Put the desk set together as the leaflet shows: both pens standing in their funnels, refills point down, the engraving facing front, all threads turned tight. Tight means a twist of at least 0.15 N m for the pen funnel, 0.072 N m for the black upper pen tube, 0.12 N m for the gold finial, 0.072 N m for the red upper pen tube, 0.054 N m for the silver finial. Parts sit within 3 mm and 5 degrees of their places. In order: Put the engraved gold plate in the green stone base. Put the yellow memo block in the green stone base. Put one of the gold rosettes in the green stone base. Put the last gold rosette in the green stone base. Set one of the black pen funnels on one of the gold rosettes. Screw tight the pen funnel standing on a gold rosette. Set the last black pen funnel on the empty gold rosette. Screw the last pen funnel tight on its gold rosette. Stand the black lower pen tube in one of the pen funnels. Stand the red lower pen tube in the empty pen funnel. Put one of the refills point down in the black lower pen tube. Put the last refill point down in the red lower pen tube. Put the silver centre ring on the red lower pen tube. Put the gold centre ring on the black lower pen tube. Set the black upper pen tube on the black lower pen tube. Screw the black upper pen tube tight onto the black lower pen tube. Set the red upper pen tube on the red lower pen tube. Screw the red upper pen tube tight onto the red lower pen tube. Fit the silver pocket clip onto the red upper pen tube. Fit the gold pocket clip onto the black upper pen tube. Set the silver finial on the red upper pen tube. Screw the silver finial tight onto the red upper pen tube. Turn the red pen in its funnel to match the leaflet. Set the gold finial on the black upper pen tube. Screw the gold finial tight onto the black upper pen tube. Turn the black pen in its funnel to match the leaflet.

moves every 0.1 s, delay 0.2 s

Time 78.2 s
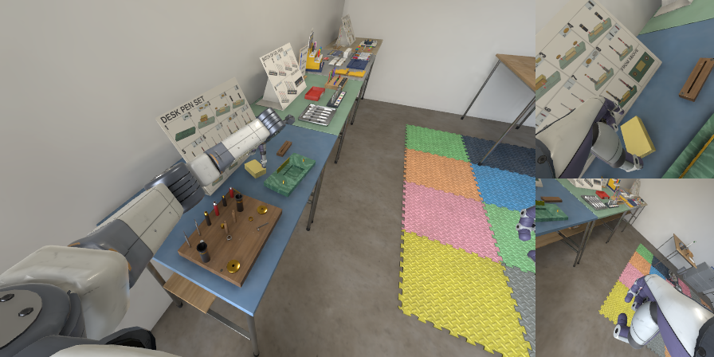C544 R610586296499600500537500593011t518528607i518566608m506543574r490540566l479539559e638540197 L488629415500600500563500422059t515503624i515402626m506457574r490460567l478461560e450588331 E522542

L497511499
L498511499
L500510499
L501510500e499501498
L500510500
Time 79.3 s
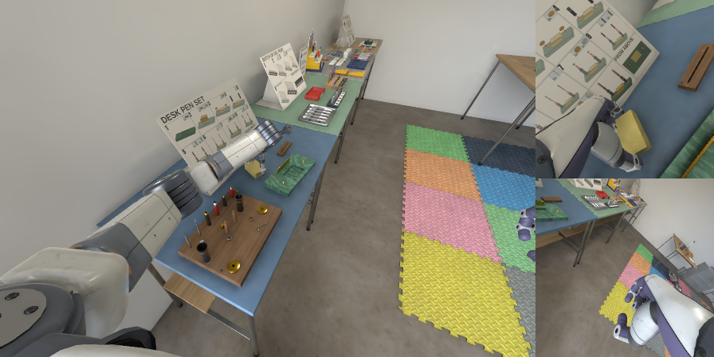C544 R610586296499600500537500593011t518528607i518566608m506543574r490541566l479539559e638540197 L487638414501600500562500421059t515503624i515403626m506457574r490460567l478461560e449591330 E522542

Lt500497499i500501500
Lt500490501i500508503m500500499r500500498l500500499
Lt500482501i501518502m500500497r500500497l501500497
Lt501476500i502525498
Lm500500497r500500497l501499497
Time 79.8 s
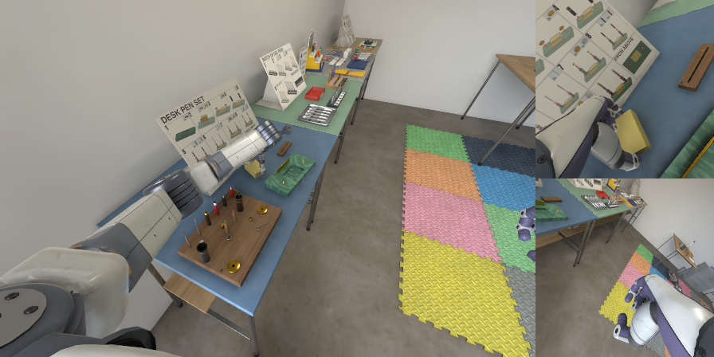C544 R610586296499600500537500593011t518528607i518566608m506543574r490540566l479539559e638540197 L487638414501600500562500421049t515498624i515411624m506457574r490460566l478461559e449591330 E522542

Lt501475499i502524495m501500497r500500497l501499497
Lm501500497
Lm500500497r500500497l500500498
hold
Li501522497m500500497r500499497l500500498
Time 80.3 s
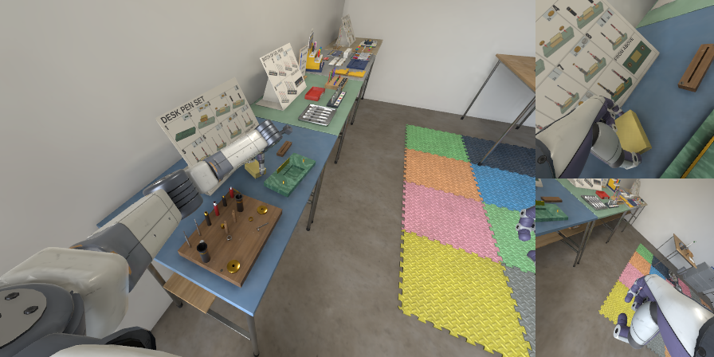C544 R610586296499600500537500593011t518528607i518566608m506543574r490540566l479539559e638540197 L487638414501600500562499421048t515498625i516413623m507457569r490460561l479460555e449591330 E522542

L501494500
L501483500
L506475499501501500500m500499497r500499498l500499499
L513472497501503500500
L516478496500508500500
